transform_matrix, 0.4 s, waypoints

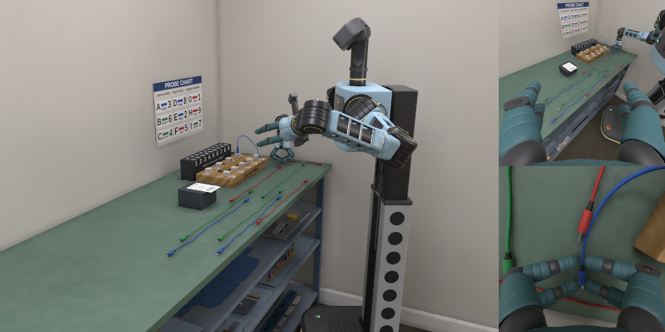R 290 -581 14, -1 0 -100, 99 -11 -1, 7, tips 19 -12 108, 19 11 108, -19 11 108, -19 -12 108. L 361 461 392, 31 -86 -41, -94 -34 0, 112, tips 19 66 131, 19 -66 131, -19 -66 131, -19 66 131. Base. Camera 443 1759 685, 1 -96 -28, -100 -1 0
right matrix: 0.113 0.994 -0.008 0.290 0.994 -0.113 0.001 -0.581 0.000 -0.008 -1.000 0.014; gripper: 0.007; thumb: 0.019 -0.012 0.108; index: 0.019 0.011 0.108; middle: -0.019 0.011 0.108; ring: -0.019 -0.012 0.108
left matrix: 0.135 -0.940 0.314 0.361 -0.382 -0.342 -0.859 0.461 0.914 -0.004 -0.405 0.392; gripper: 0.112; thumb: 0.019 0.066 0.131; index: 0.019 -0.066 0.131; middle: -0.019 -0.066 0.131; ring: -0.019 0.066 0.131
base: 0.000 0.000 0.000

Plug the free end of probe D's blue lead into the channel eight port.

right matrix: 0.112 0.994 -0.005 0.290 0.994 -0.112 0.000 -0.581 0.000 -0.005 -1.000 -0.010; gripper: 0.008; thumb: 0.019 -0.012 0.109; middle: -0.019 0.012 0.109
left matrix: 0.136 -0.940 0.314 0.362 -0.381 -0.342 -0.859 0.461 0.915 -0.003 -0.405 0.392
base: 0.000 -0.001 0.000
